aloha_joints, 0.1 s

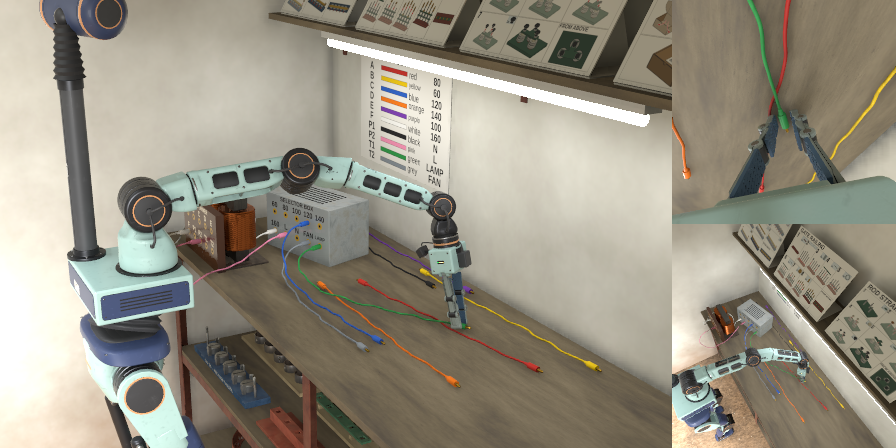R joints 6 78 -32 38 23 61 36, 717 -247 26, 7 -23 -97, 84 54 -6, 25. Torso joints 423. Base. Camera -510 -1988 966, 43 84 -31, 89 -46 -1
[0.097, 1.370, -0.567, 0.657, 0.398, 1.058, 0.621, 0.18, 0.423, 0.000, 0.000, 0.000]

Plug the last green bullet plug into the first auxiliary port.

[0.098, 1.373, -0.566, 0.659, 0.399, 1.053, 0.620, 0.00, 0.423, 0.000, 0.000, 0.000]
